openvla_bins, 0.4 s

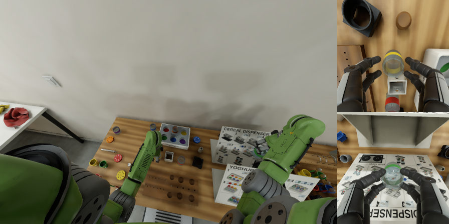R 535 216 633, 0 64 77, -99 -8 7, 30, tips 19 -22 146, 18 24 146, -18 23 147, -18 -24 147. L -79 304 801, 0 64 77, 20 -75 63, 53, tips 18 34 146, 18 -34 147, -18 -34 147, -18 35 146. Base. Camera 876, 0 -64 -77

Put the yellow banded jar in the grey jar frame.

128 128 128 128 128 128 29 128 128 128 128 128 128 128 128 128 128 128 128 128 128 128 128 128 128 87 128 124 128 128 132 128 128 132 128 128 124 128 128 128 128
